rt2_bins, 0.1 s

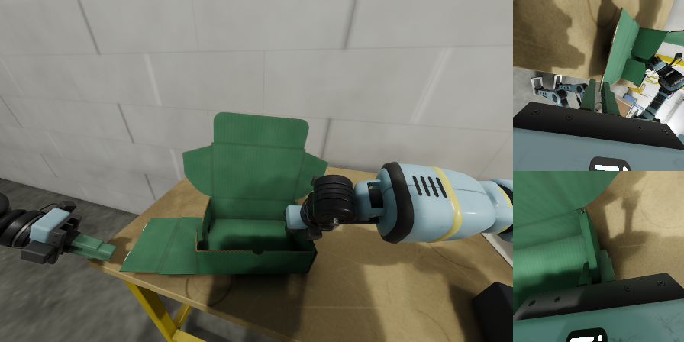R 580 -112 806, 45 13 -89, 6 -99 -11, 9. L 484 332 843, 5 -79 -61, 3 -61 79, 12. Base. Camera 243 0 1199, 86 0 -51, 0 -100 0

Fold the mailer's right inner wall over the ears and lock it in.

0 128 128 128 128 128 128 255 131 120 121 128 128 128 227 128 128 128
